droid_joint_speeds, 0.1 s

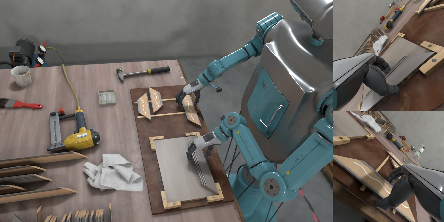R joints -30 42 -4 128 8 -49 36, 310 -313 835, 6 0 -100, 100 0 6, 66, tips 15 6 125, 21 87 126, 4 87 125. L joints 30 14 -80 108 -15 -97 77, 347 15 840, 8 9 -99, -100 -3 -8, 49, tips 15 -13 124, 21 -77 125, 4 -78 125. Torso joints 380. Base. Camera 684 663 1784, -19 -69 -70, -98 19 8

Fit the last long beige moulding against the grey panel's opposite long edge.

[0.01, 0.00, 0.00, -0.01, 0.01, 0.00, 0.00, 0.31, 0.000, 0.000, 0.000, 0.000, 0.000, 0.000, 0.000, 0.000, 0.000, -0.03, 0.03, -0.02, 0.01, -0.06, 0.04, 0.05, 0.64, 0.000, 0.000, 0.000, 0.000, 0.000, 0.000, 0.000, 0.000, 0.000, 0.000, 0.000, 0.000, 0.00]
